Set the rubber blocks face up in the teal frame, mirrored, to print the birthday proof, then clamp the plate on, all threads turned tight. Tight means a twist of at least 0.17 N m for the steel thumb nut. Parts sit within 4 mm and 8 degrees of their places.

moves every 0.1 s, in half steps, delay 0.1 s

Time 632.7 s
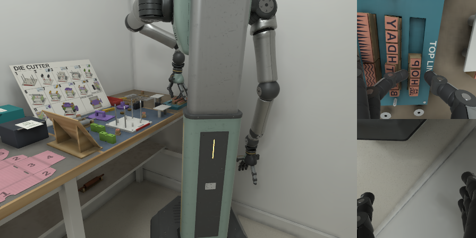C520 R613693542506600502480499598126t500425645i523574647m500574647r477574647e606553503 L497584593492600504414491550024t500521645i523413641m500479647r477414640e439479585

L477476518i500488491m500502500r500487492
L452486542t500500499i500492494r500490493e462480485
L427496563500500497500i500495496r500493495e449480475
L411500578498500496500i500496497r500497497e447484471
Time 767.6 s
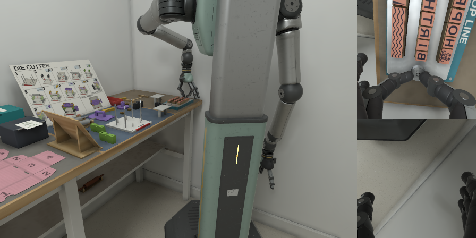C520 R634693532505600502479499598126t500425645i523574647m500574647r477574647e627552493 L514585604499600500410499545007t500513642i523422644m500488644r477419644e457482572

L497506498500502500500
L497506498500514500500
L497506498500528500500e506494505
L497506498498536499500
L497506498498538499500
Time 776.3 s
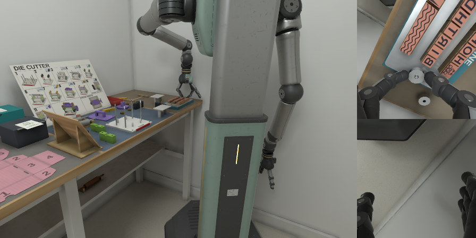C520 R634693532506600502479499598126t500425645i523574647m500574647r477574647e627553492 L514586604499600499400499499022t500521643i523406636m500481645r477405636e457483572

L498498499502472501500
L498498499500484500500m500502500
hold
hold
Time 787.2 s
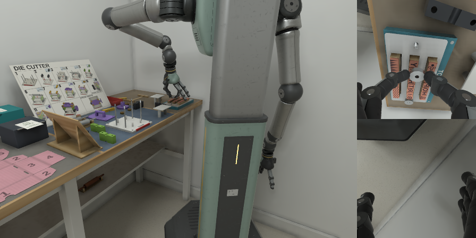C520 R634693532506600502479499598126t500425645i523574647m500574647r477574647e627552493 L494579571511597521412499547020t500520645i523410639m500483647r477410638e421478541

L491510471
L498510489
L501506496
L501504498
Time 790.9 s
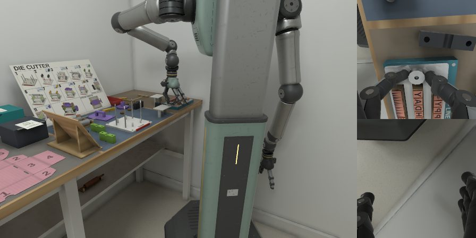C520 R634693532506600502479499598126t500425645i523574647m500574647r477574647e627553493 L492586566499600499428500569022t500521645i523399631m500481647r477400631e429481551

L501500498500562500500
L501500498500504500500t500503500m500497500
L501498498500438500500t500503500
L501498498502394501500e494508495
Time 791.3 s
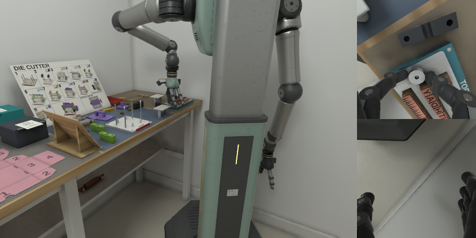C520 R634693532506600502479499598126t500425645i523574647m500574647r477574647e627552493 L492586566499600499449500586025t500522645i523399631m500480647r477398630e430480552

L500500497502380501500
L501498498502380501500
L500498500502380501500e496508495
L500500500502400501500t500499500m500502500r500499499
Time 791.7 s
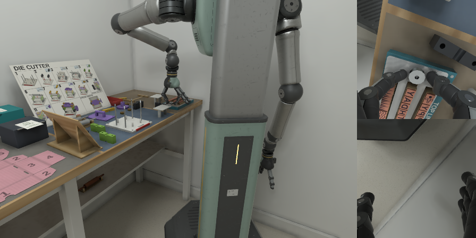C520 R634693532506600502479499598126t500425645i523574647m500574647r477574647e627553493 L492586566499600499401499516028t500524645i523399631m500478647r477398630e429483551

L500500500502436501500t500495499i500499499m500508498r500500499
L501498498500496500500t500499500m500502500r500499499
L501498498498564499500t500499500i500498498m500501500
L500498497498606499500t500495498i500499499m500509497r500498498e501486506
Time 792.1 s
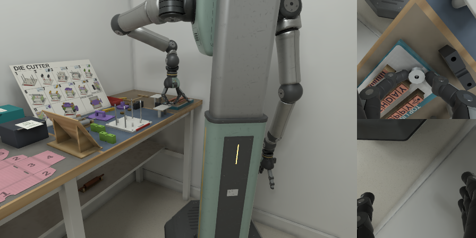C520 R634693532506600502479499598126t500425645i523574647m500574647r477574647e627552493 L492586566499600499401499489023t500522645i523400631m500481647r477401632e429484550

L500498497501618498500t500488496i500502502m500518493r500501501
L500498497500620500500t500485495i500506505m500523490r500505504
L500498497498620499500t500487496i500507506m500521491r500507505e506484509
L500498497498600499500t500494498i500502502m500510496r500502502
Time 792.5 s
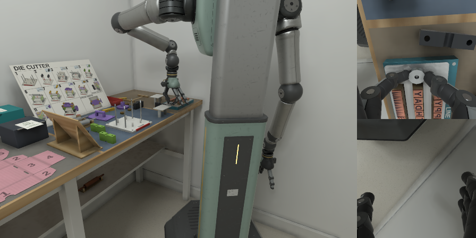C520 R634693532506600502479499598126t500425645i523574647m500574647r477574647e627552493 L492586566499600499428500569018t500519644i523403634m500484646r477403634e429482551

L500498497500562500500t500501500i500496497m500499500r500496497
L500498497500504500500r500497498
L500498497500438500500t500501500r500497497
L500500497502394501500t500501500m500499500
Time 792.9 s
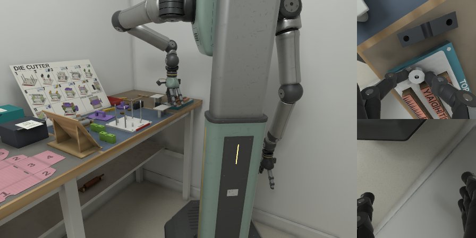C520 R634693532506600502479499598126t500425645i523574647m500574647r477574647e627553493 L492586566500600499449501586021t500521644i523402634m500482646r477402633e429480552

L501498498502382501500t500501500e500508497
L501498498502380501500t500502500m500499500
L502498501502380501500
L500500500502400501500t500500501i500496496m500501500r500492493
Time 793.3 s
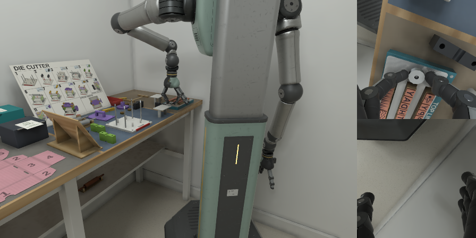C520 R634693532506600502479499598126t500425645i523574647m500574647r477574647e627552493 L492586566499600499401499515024t500522644i523402633m500480646r477406636e429482551

L500500500500436500500t500496499i500497497m500507498r500493494
L501498498500468500500t500501500i500496496m500500501r500492493
Lt500497499i500497497m500506498r500495496
Lt500494498i500500499m500511496r500499500
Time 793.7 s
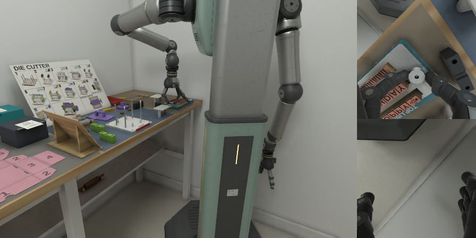C520 R634693532506600502479499598126t500425645i523574647m500574647r477574647e627552493 L492586566499600499404499474023t500522644i523402633m500481647r477402633e428484550

Li500504503r500504503
Li500505504r500507506
L500498497500528500500t500490497m500516494r500506505e499494502
L500500497500574500500t500485495i500501501m500523490r500507505
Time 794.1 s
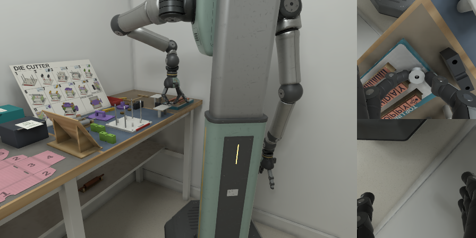C520 R634693532506600502479499598126t500425645i523574647m500574647r477574647e627552493 L492586566499600499403499476021t500521644i523408638m500482646r477405636e428484550

L500500497500608500500i500501501m500524490e502488507
L500498497498618499500i500502501
L500498497498620499500t500487495m500521491r500504502e504484508
L501500498498618499500t500488496i500501501m500519493r500504503
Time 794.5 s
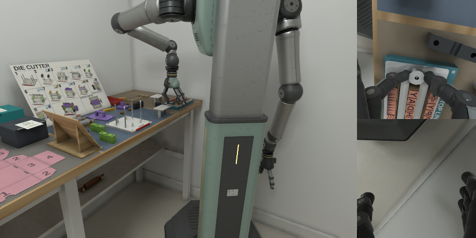C520 R634693532506600502479499598126t500425645i523574647m500574647r477574647e627553493 L492586565499600499414500552018t500520644i523411640m500484646r477411640e429482551

L501498498500598500500t500494498i500498499m500510497r500502501
L501498498500564500500t500499500i500496498m500500501r500498499
L501500498500504500500t500501500m500499500
L501500498500438500500r500496497e500500500
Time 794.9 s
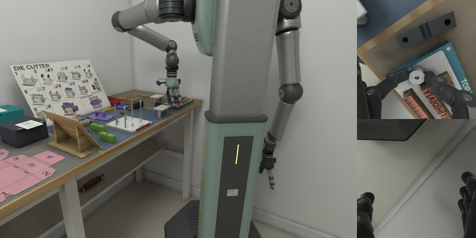C520 R634693532506600502479499598126t500425645i523574647m500574647r477574647e627553493 L492586566499600499458500591020t500521644i523411640m500483646r477414642e429480552

L501500498502396501500t500501499m500500499
L501498498502382501500i500500501m500499499r500496497
L500498500502378501500i500501501r500496498
L500498500502380501500t500501500i500501500r500494496e495510494
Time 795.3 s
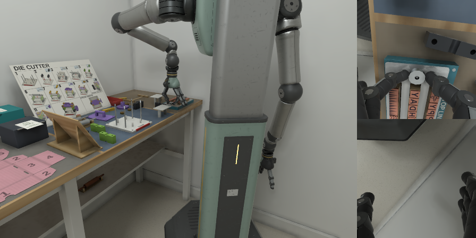C520 R634693532506600502479499598126t500425645i523574647m500574647r477574647e627552493 L492586566499600499407500537023t500522644i523410639m500481646r477415642e429482551

L501500498502402501500t500502501i500487490m500498501r500483487
L501498498502438501500t500497500i500488490m500507499r500486489
L501498498500496500500t500490497i500490493m500517494r500494495
L501498498498562499500t500484495i500499499m500525490r500503502
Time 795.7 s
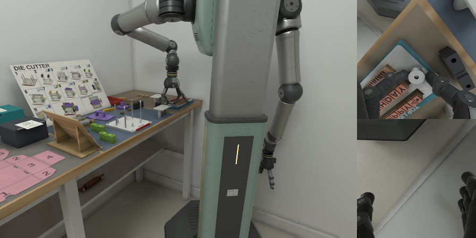C520 R634693532506600502479499598126t500425645i523574647m500574647r477574647e627552493 L492586566499600499402499479022t500522644i523404635m500482646r477401632e429484550

L500500497498604499500t500486495i500504503r500506505e502486507
L500498497500620500500t500486495i500506505m500522490r500506505
L500498497500622500500i500507505m500521491r500507505
L500498497498620499500t500488496i500506504m500519492e501486506
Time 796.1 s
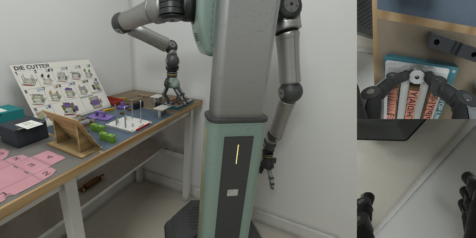C520 R634693532506600502479499598126t500425645i523574647m500574647r477574647e627552493 L492586566499600499415499552017t500519644i523406637m500484645r477406636e429482551

L500498497498598499500t500494498i500501501m500510497r500501501
L500498497500562500500t500500499i500495497m500501500r500495497
L500498497500504500500t500501500i500492495m500499500
L501500498500438500500
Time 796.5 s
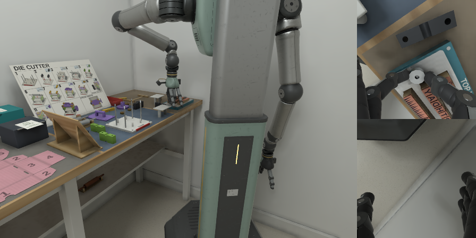C520 R634693532506600502479499598126t500425645i523574647m500574647r477574647e627553493 L492586566499600499458500591020t500521644i523410639m500483646r477407637e429480552

L500500500502394501500t500501500m500499499e498510496
L498498499502382501500
L501498498502380501500
L502498501502378501500e498510496
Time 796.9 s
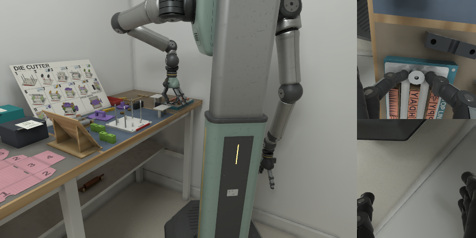C520 R634693532506600502479499598126t500425645i523574647m500574647r477574647e627552493 L492586566499600499407500537023t500522644i523408638m500481646r477407637e429482551

L500500500502400501500t500502501i500490491m500498501r500491492
L500500500502438501500t500498500i500491492m500504499r500491493
L500498497500496500500t500491498i500494495m500514496r500495496
L501498496498564499500t500485495i500500499m500523491r500501501e500492503
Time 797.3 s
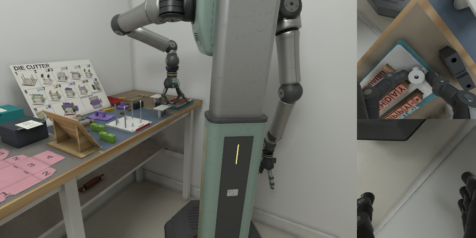C520 R634693532506600502479499598126t500425645i523574647m500574647r477574647e627552493 L492586566499600499402499478023t500522644i523404635m500481646r477402633e429484550

L501498496498606499500t500486494i500503502m500523490r500506505
L500498497498618499500t500485495i500504503m500524490r500507505e502486507
L500498497500620500500i500503502m500523491r500507505
L500498497500620500500t500486495m500521491e503482510
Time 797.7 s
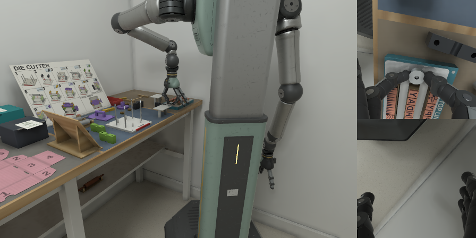C520 R634693532506600502479499598126t500425645i523574647m500574647r477574647e627552493 L492587566499600499414500551018t500519644i523410639m500483645r477407637e429482551

L501498498498600499500t500493498m500511496r500500501
L501498498498564499500t500500499i500497498m500500499r500497498
L501498498500504500500m500500499
L501498498502438501500m500500499
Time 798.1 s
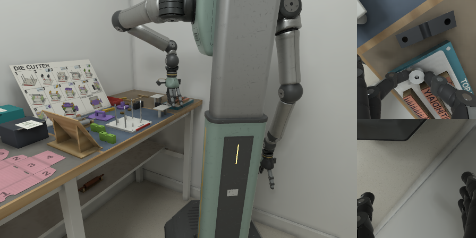C520 R634693532506600502479499598126t500425645i523574647m500574647r477574647e627552493 L492586566499600499458501591019t500520644i523413641m500483646r477408638e429480552

L501500498502394501500t500500499
L500498500502380501500m500500501e495510494
L498498499502380501500m500501500
L500498500502380501500m500501500
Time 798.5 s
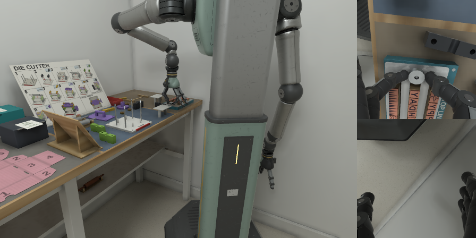C520 R634693532506600502479499598126t500425645i523574647m500574647r477574647e627552493 L492586566499600499407500537023t500521643i523411640m500481646r477408638e429482551

L501500498502400501500t500500502i500487489m500498501r500490491e498510496
L501500498502436501500t500498500i500488490m500507498r500491492
L501498498500468500500t500491498i500492494m500517494r500495496
Lt500487495i500499500m500523490r500501501
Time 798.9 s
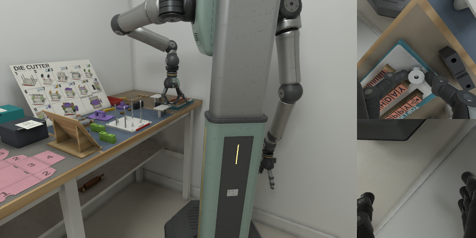C520 R634693532506600502479499598126t500425645i523574647m500574647r477574647e627552493 L492586566499600499403499476022t500521644i523405635m500481646r477404635e429484550

Lt500490496i500503503m500517493r500504503
Lt500492497i500506504m500514495r500505504
Lt500494499i500506504m500511497r500505503
L500498497500526500500t500490497i500503502m500516494
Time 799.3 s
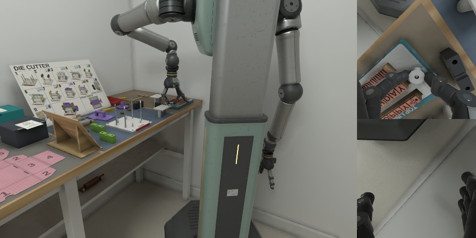C520 R634693532506600502479499598126t500425645i523574647m500574647r477574647e627552493 L492586566499600499403499474020t500520644i523408638m500483646r477408638e429484550

L500498497500574500500t500486495i500499500m500522491r500503502e501488506
L501498496500608500500t500487495m500521491r500505503
L501498496498620499500i500498499m500520492r500506504
L500500497498620499500t500489496m500519493r500504502e501486506
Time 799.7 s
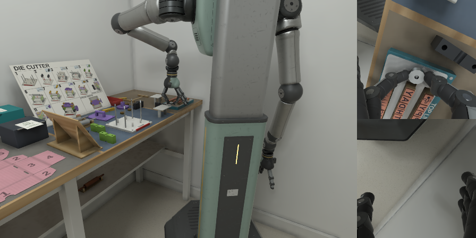C520 R634693532506600502479499598126t500425645i523574647m500574647r477574647e627552493 L492586566499600499405499531019t500520644i523411640m500483646r477412641e429482551

L500498497498620499500t500490497i500502501m500517494r500503502
L500498497500600500500t500495498i500501501m500509497r500500499
L500500497500562500500t500499500i500499500m500501500r500498499
L501498498500504500500t500500499m500499500
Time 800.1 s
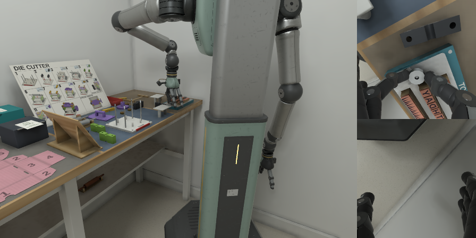C520 R634693532506600502479499598126t500425645i523574647m500574647r477574647e627552493 L492586566499600499455500589019t500520644i523412641m500483646r477416643e429480552

L503498500500438500500t500501500
L503500500502394501500m500499500e497508498
L501500498502380501500t500501500m500499500
L501498498502380501500
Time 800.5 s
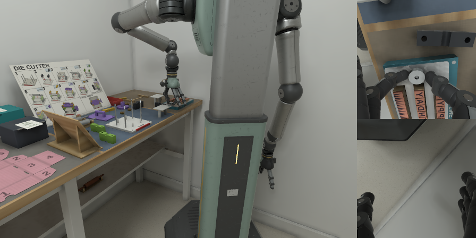C520 R634693532506600502479499598126t500425645i523574647m500574647r477574647e627552493 L492587566499600499417500556023t500522644i523412641m500481646r477413641e429481551

L500498500502380501500i500499499e495510494
L498498499502400501500t500499501i500485488r500484488
L501498498502438501500t500499500i500486489m500504499
L501500498500496500500t500494498i500488491m500512496r500490492
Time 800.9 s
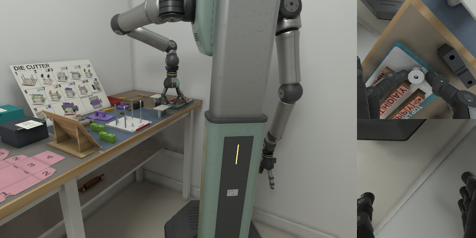C520 R634693532506600502479499598126t500425645i523574647m500574647r477574647e627552493 L492586566499600499402499482024t500522645i523408638m500480647r477407637e428484550

L501500498498564499500t500488496i500498498m500521492r500500499e501488506
L500498497498606499500t500485494i500504503m500523490r500506505
L500498497500618500500t500487495i500507505m500521491r500506505
L500498497500620500500t500488496i500506505m500519492r500507505
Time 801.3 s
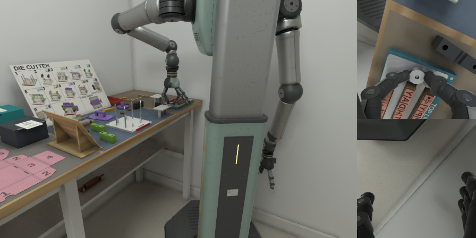C520 R634693532506600502479499598126t500425645i523574647m500574647r477574647e627552493 L492587566499600499405500531018t500519644i523404635m500484646r477403634e429482551

L500498497498620499500t500490497i500507505m500517494r500507505e502486507
L500498497498600499500t500495498i500501501m500509497r500501501
L500498497500564500500t500499500i500497498m500501500r500495497
L500498497500504500500t500501500m500500499
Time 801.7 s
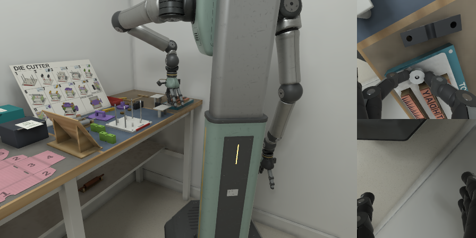C520 R634693532506600502479499598126t500425645i523574647m500574647r477574647e627552493 L492587566499600499455501589018t500520644i523409639m500484646r477408638e429480552

L500498497502436501500m500499500
L501498498502394501500t500501499e498510496
L501498498502382501500i500499499m500499500
L500498500502382501500i500499499e498508496
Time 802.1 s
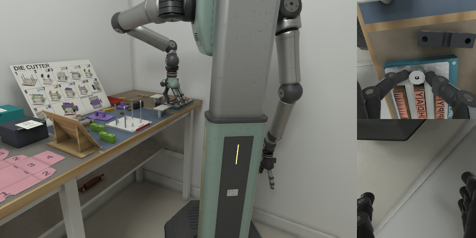C520 R634693532506600502479499598126t500425645i523574647m500574647r477574647e627552493 L492586565499600499417500556023t500522644i523406636m500482646r477405636e429482551

L500500500502380501500i500498499m500500499
L500500500502400501500t500502501i500491492m500499500r500492493
L500498500500438500500t500498500i500491493m500507498r500493494
L501498498501496498500t500492498i500497497m500516495r500496497
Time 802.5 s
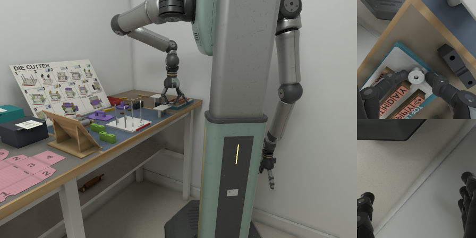C520 R634693532506600502479499598126t500425645i523574647m500574647r477574647e627552493 L492586566499600499402499482024t500522644i523403634m500480646r477403635e429484550

L501500496500564500500t500485495i500506505m500525490r500502501e501490506
L499500494500606500500t500488496i500506505m500520492r500506504
L498498496498618499500t500488496i500506505m500522491r500507505
L498498496498620499500t500487495i500507505m500522490r500507505e504482508
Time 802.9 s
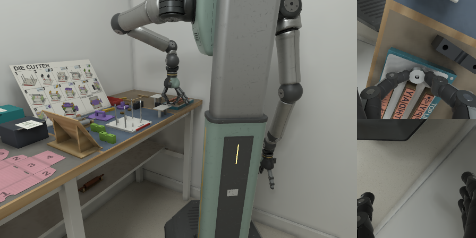C520 R634693532506600502479499598126t500425645i523574647m500574647r477574647e627552493 L492586566499600500405500531019t500520644i523405635m500484645r477406636e429483551

L498498496500620500500i500507505m500521491r500507504
L500498497500602500500t500494498i500502501m500511496r500502501
L500498497499566502500t500501500i500496497m500500501r500496497
L498498499500504500500m500499500
